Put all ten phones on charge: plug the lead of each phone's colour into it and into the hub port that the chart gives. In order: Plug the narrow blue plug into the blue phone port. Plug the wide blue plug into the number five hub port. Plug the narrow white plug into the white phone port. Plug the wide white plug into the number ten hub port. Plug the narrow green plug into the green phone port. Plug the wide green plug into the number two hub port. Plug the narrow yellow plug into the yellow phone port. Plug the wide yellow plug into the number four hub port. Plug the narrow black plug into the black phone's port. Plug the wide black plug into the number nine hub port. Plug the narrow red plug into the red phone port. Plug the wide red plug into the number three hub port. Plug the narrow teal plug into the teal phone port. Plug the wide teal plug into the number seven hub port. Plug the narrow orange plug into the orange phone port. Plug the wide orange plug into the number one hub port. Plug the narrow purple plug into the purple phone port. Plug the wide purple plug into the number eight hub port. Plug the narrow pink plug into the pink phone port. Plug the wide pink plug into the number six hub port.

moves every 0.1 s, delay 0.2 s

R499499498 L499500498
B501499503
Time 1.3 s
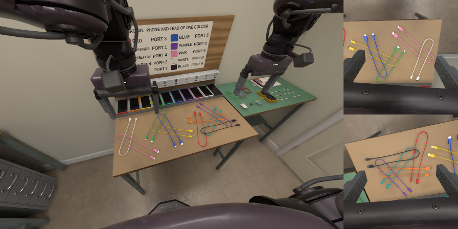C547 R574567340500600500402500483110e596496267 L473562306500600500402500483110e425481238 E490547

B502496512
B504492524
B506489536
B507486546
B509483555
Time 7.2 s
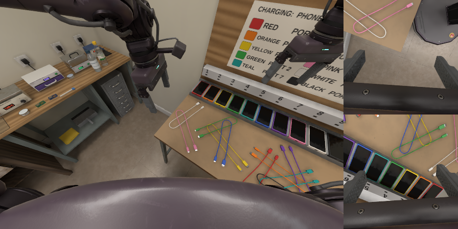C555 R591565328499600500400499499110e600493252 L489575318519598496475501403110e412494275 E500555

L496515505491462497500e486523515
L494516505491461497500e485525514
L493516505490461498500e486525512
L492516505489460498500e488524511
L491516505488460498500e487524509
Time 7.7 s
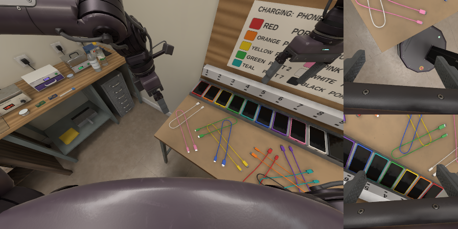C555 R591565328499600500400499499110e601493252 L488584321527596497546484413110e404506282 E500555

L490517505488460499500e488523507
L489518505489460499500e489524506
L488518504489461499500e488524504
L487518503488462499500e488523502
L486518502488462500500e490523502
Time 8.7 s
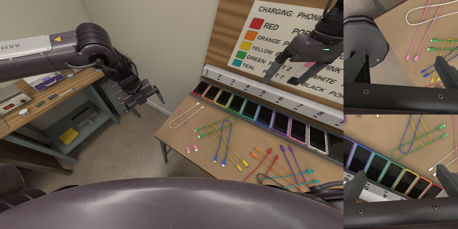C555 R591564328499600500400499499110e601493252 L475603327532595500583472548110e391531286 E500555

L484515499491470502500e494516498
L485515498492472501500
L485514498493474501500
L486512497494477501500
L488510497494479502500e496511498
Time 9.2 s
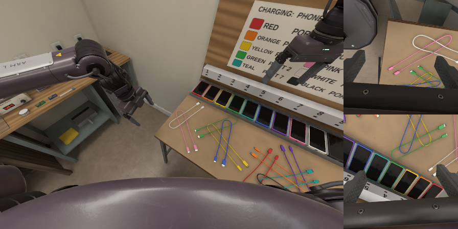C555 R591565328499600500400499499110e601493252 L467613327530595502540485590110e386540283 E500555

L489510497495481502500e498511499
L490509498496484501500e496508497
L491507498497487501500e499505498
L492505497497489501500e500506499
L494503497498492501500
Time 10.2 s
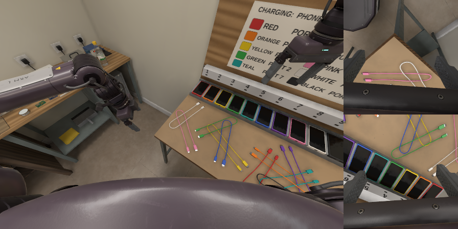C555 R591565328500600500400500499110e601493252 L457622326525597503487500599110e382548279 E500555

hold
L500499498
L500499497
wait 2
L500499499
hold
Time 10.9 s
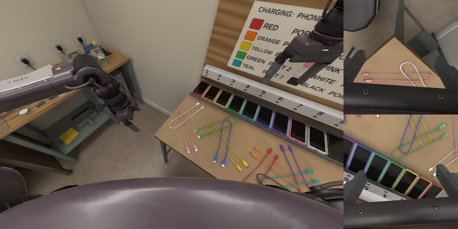C555 R591565328500600500400500499110e601493252 L457622325525597503488500599110e382548279 E500555

L498499499
L487498498e495494492
L473498497e489491482
L459497496
L449496495
L443496495500499500500
L442497495
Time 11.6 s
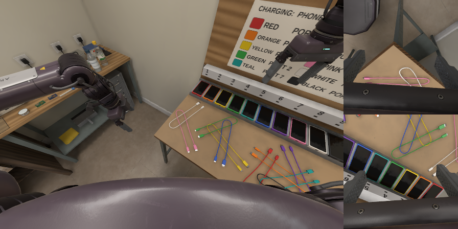C555 R591564328499600500400499499110e600493252 L446620324525597503488500599110e377545271 E500555

L445497495
L452497495
R501500499 L463498496
L475498497
L488498498
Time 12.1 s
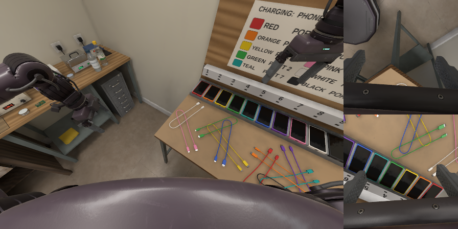C555 R591564328500600500400500499110e601493252 L417619322525597503487500599110e370548252 E500555

hold
hold
hold
hold
L501500499
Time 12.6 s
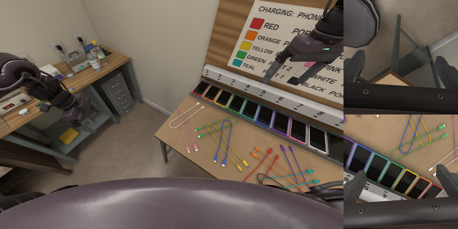C555 R591564328500600500400500499110e601493252 L409618321525597503487500599110e369549250 E500555

hold
hold
L501499499
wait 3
R503500498
R508500496
R513501493501499501500
R517502491502498501500
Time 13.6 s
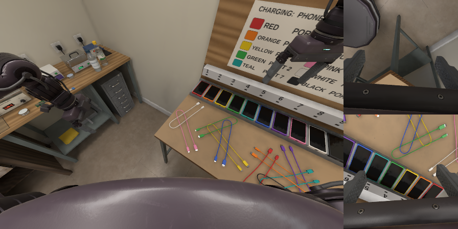C555 R592564328500600500400500499110e601493252 L410618321525597503487500599110e369549250 E500555

R521503488502498501500
R524505486501498502500e509504486
R525508484501497503500e510506484
R525511481502496503500e513510482
R525515479502495504500
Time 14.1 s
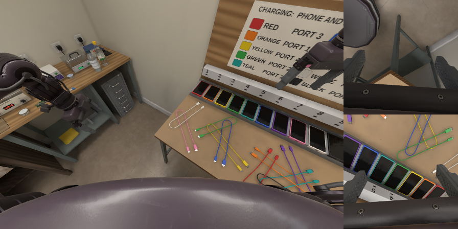C555 R603567322496600503400496495110e606496245 L410618321525597503487500599110e369549250 E500555

R524519478502493505500
R520525477502492505500
R514529477502490506500
R509533478502488507500
R502537480502486508500e517529487
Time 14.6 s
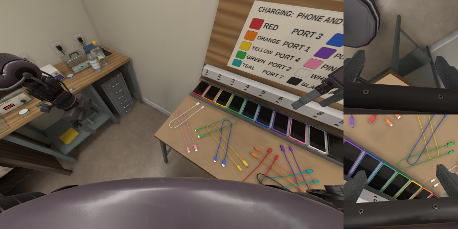C555 R615578311486599506402488482110e615505233 L410619322525597503487500599110e369549250 E500555

R493539483503483508500e518535490
R485541486503481509500e516536494
R478541488504479509500e514536499
R470541491505477509500e513537502
R464538494506475509500e511537508
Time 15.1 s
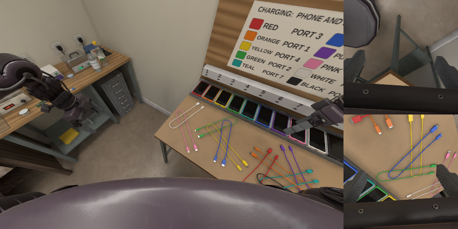C555 R612600302468595504417474451110e624522226 L410619322525597503487500599110e369549250 E500555

R459535496507472509500e509536514
R455531497507471508500e507533519
R454526497508470507500e505531522
R454522496509469507500e503526524
R456519496509469506500e501520527
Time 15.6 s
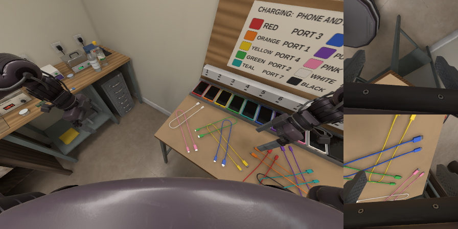C555 R590620299453588493458471414110e630542230 L410619322525597503487500599110e369549250 E500555

R459516494509469504500
R463513492509469503500
R468511492508470503500
R473509491507471502500e496508528
R479508491507472501500e495497528
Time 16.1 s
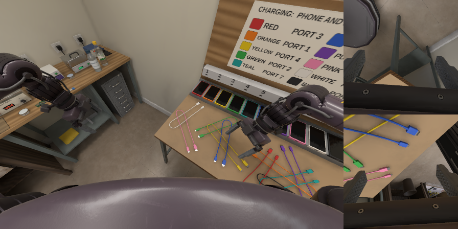C555 R567630297454586479519486403110e630553244 L410619322525597503487500599110e369549250 E500555

R485506492507474500500e495490526
R489506491506476500500e494492523
R493505492505478499500e493493521
R496504492504481499500e494492518 Le500497502
R499502494504484499500e494492514
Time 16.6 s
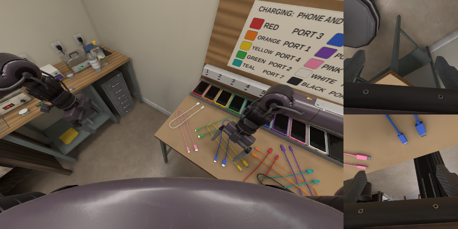C555 R558634292466589469564498424110e627552258 L410618321525597503487500599110e369548250 E500555

R501502494503486498500e495491514
R502503495503488498500e496494511
R501501496502491499500e497495508
R501500497501494499500e497496507
R502500498
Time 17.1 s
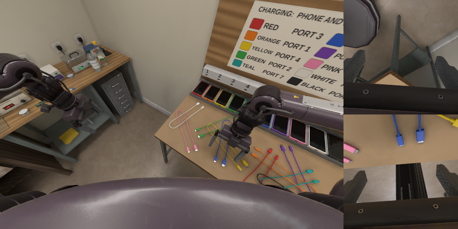C555 R557636290478592467583500445110e625548265 L410619321525597503487500599110e369548250 E500555

R501500499500499500500
hold
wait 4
R501500498
hold
R501499498
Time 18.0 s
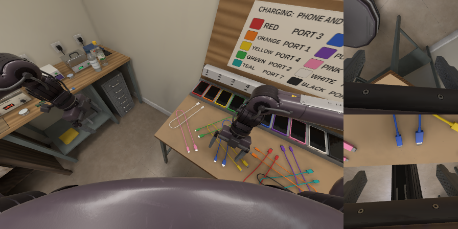C555 R558636289480592466586500448110e624547267 L410618321525597503487500599110e369548250 E500555

hold
hold
R500513499500500500460
R500526499500500500460
R500528499500500500460
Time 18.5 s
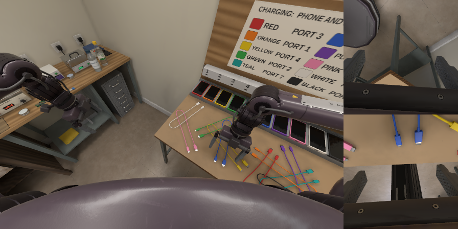C555 R558636289480592466586500448110e624547266 L410618321525597503487500599110e369548250 E500555

R500524500
R500514500
R501503499501500500460
R501499498501500501460
R500499498501500501460
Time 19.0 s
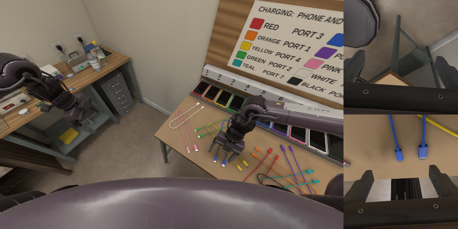C555 R558648289480592466586499448080e622551270 L410619321525597503487500599110e369548250 E500555

R500500499500500500473
hold
hold
hold
hold
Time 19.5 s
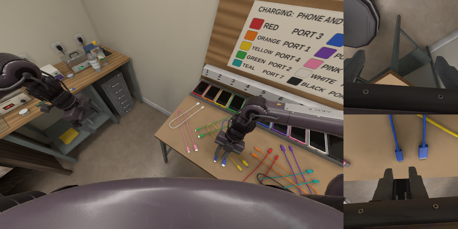C555 R558648289480592467586500448024e623551270 L410618321525597503487500599110e369548250 E500555

R500511499500497500500
R499522500500494500500
R499523501500495500500e490504516
R500519501
R500513499501499500500
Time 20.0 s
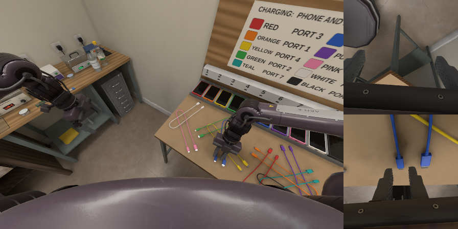C555 R557655289482592465588500453024e621553273 L410619322525597503487500599110e369548250 E500555

R500506498
hold
R501501499500500500476
hold
hold
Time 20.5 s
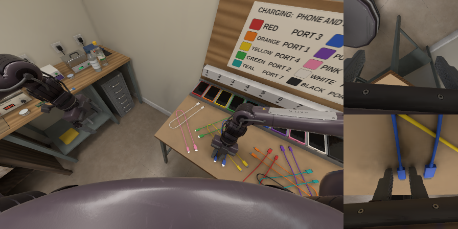C555 R557660290482592465589500455024e619554276 L410619321525597503487500599110e369548250 E500555

hold
hold
hold
hold
hold
R499488499500508500500
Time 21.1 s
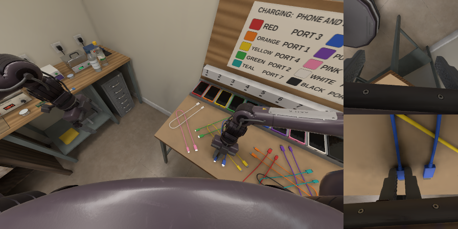C555 R557660290482592465589500454011e619554276 L410619322525597503487500599110e369548250 E500555

R498475500500517500500
R499467503501522500500
R501464506501525500500
R503459512501529499500
R505454516501532498500
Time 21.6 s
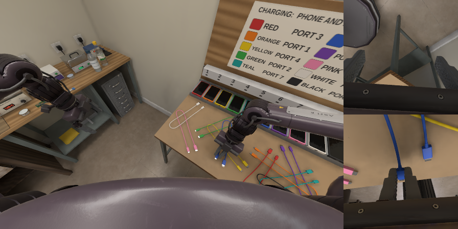C555 R557648291474593472574500432011e624552267 L410619321525597503487500599110e369548250 E500555

R508450519501535498500
R512448521500537497500
R516448521500537497500
R517452519500536497500
R515466514500529498500
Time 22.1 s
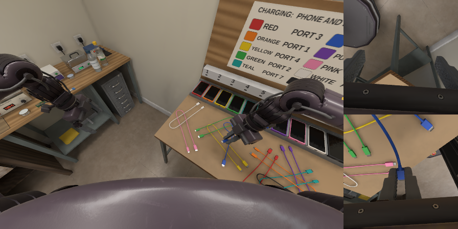C555 R561622301467594495517500401011e630550248 L410619322525597503487500599110e369548250 E500555

R513481511500522499500
R512488509500519499500
R513490509500520500500
R519497511500527500500
R526507513500534500500
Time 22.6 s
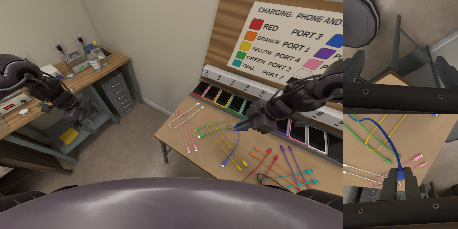C555 R569607309471595511467501405011e630550241 L410619322525597503487500599110e369548250 E500555

R530518513501537501500
R533527513502537501500
R535531511502537501500
R537531509502538500500
R539531507502538500500
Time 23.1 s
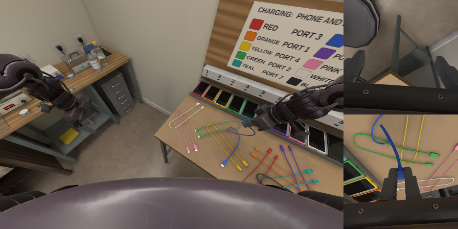C555 R585616316482594528416500446011e630552233 L410619322525597503487500599110e369548250 E500555

R540532505503538500500
R542532501503538500500
R543532498502537499500e500503501
R544533498502536499500
R543534500502534499500
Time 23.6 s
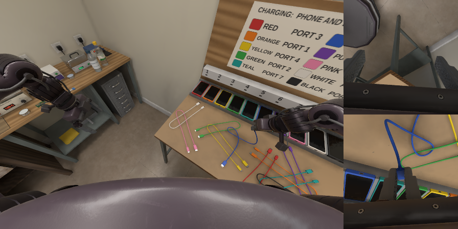C555 R607634320506593536401500517011e630552227 L410619322525597503487500599110e369548250 E500555

R536531509501523499500
R527524519501511499500
R520514522
R514504518
R507499510
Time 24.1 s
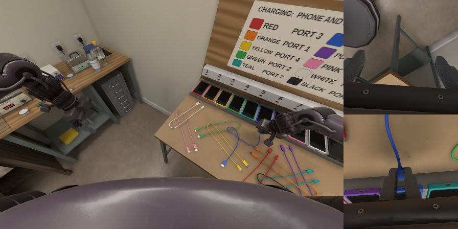C555 R627650325522592531418500557011e630553236 L410618322525597503487500599110e369548250 E500555

hold
hold
hold
hold
hold
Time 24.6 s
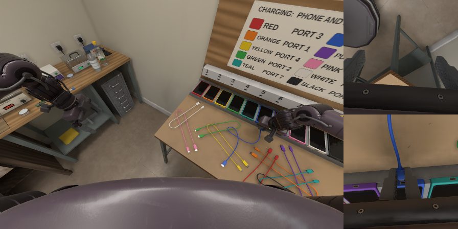C555 R629650329522592532418500557011e630553241 L410618322525597503487500599110e369548250 E500555

R500500502500501500500
R501500504
R502499504
R502499503
R503499503
R503500504
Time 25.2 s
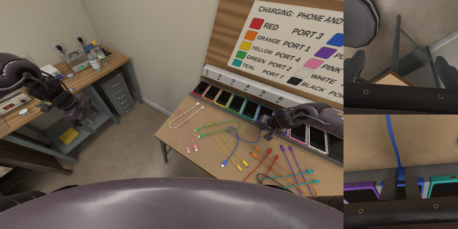C555 R630650331522592531418500558011e630553243 L410618322525597503487500599110e369548250 E500555

R503500505
R504500506
R505500507
R506500508
hold
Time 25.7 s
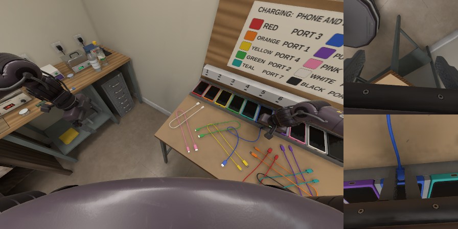C555 R631650333522593531418500557011e630553246 L410618322525597503487500599110e370548251 E500555

hold
hold
R502500503
R501500501502500499512
hold
hold
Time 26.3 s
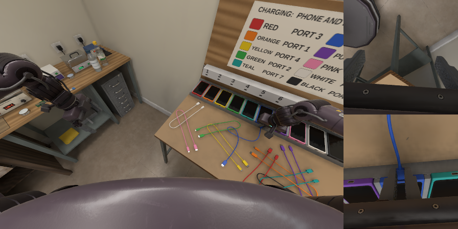C555 R632650333522593531418501557011e630553246 L410619322525597503487500599110e369548251 E500555

hold
R499497498500500500500
R497488495
R495477492
R490469486500499500500
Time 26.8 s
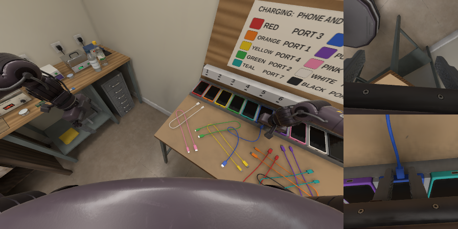C555 R631649333523592531418501557023e630553245 L410618321525597503487500599110e369548250 E500555

R484466483500496500500
R474474486500484500500
R465486491500471500500
R462497494499465500500
R462503496500464500500e499503493 Le500500503
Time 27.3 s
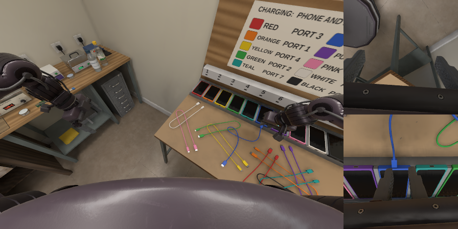C555 R622635327517592536409500542023e630552234 L410618322525597503487500599110e369548250 E500555

R463506494500464500500e499504494
R463506492500463501503
R464506488500463501500
R465506485500464500500
R466506482500464500500
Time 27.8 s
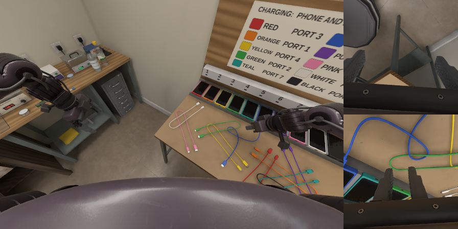C555 R601637323490592537404500473023e630553229 L410619322525597503487500599110e369548250 E500555

R468506480500464500500
R470507477500464500500
R472506475500463501500
R475506473500463501500
R478506472500464500500
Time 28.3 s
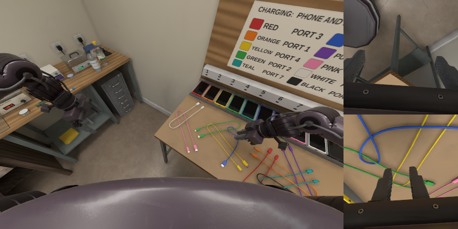C555 R583641312468592522444500417026e630552231 L410619322525597503487500599110e369548250 E500555

R480506472500464500500
R483506471500464500500
R487506471500464500500
R489507471500464500500
R493506474500466500500
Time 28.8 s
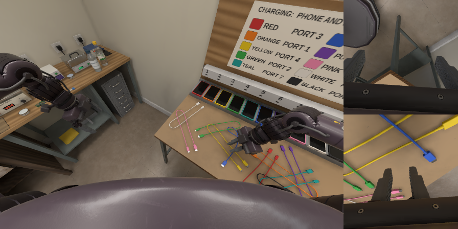C555 R572645297461592496511501401026e631552237 L410619322525597503487500599110e369548250 E500555

R496505477500469500503
R498504482500475500500
R499503488500483500500
R500501493500491500500
hold
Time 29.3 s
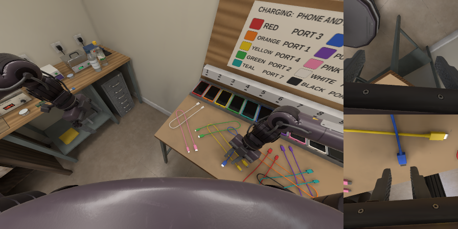C555 R569648285470592476563501423029e630554246 L410619322525597503487500599110e369548250 E500555

hold
hold
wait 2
R498507499
R497515499500501500500
R497517499
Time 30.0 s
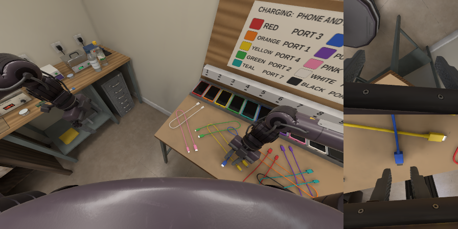C555 R569649284471592475567501426029e630554248 L410619322525597503487500599110e369548250 E500555

R498516499
R499515499
R500513499
R500508499
R500504499
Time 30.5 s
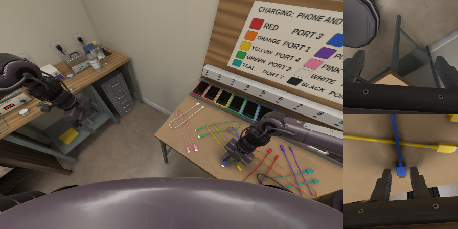C555 R567658284471592474566500425029e629556252 L410619322525597503487500599110e369548250 E500555

hold
R500501499500500500471
hold
hold
hold
hold
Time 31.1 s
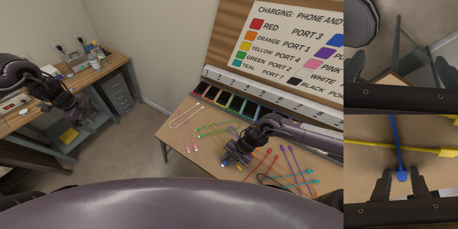C555 R568659284471592474566500425029e629557253 L410619322525597503487500599110e369548250 E500555

hold
hold
hold
R499488500500508500500
R499476502500517500500
R500473509500525500500
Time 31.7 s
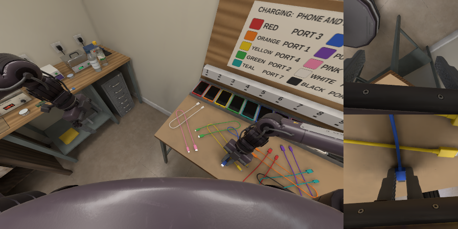C555 R568659284471592474566500425015e629557253 L410619322525597503487500599110e369548250 E500555

R501475519500530500500
R503479530500534500500
R506484537500536500500
R509486540501537500500
R512487540501537500500
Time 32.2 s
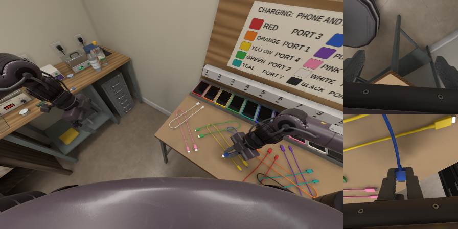C555 R568646293462592491522500402015e630553241 L410618322525597503487500599110e369548250 E500555

R516487540501537500500
R519487539500537500500
R522487537500537500500
R524488536501537500500
R526488533501537500500
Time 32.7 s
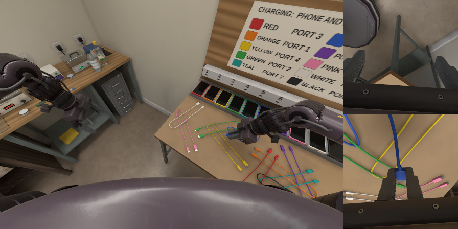C555 R575639315466592518453500412015e630552239 L410619322525597503487500599110e369548250 E500555

R529487531500537500500
R530487528500537500500
R531487526500537500500
R532487522500537499500
R533487519500537499500
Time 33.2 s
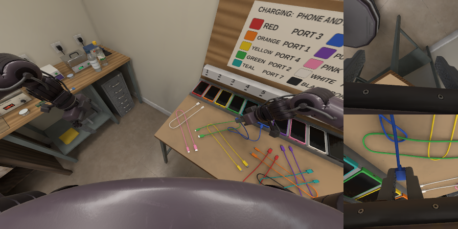C555 R590632334486592537406500465015e630552242 L410619322525597503487500599110e369548250 E500555

R534487517500538500500e496497522 Le500500501
R534488516500537500500e496496526
R535491521500532499500e493497530 Le500500501
R536495526500525499500e491497534
R532498531500515500500e490500531
